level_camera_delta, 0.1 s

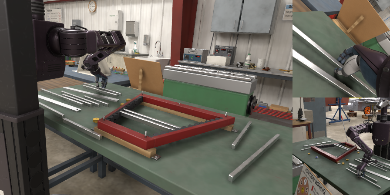R -282 315 1312, 0 100 0, 61 0 79, 22, tips 12 22 105, 20 57 105, 5 57 105, -8 34 55, -18 33 50. Base. Camera 335, 2 27 96, 100 -7 0

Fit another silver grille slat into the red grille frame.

R500500500500500500499t500503500i500498500m500497500r500500500l500500500 B500500500
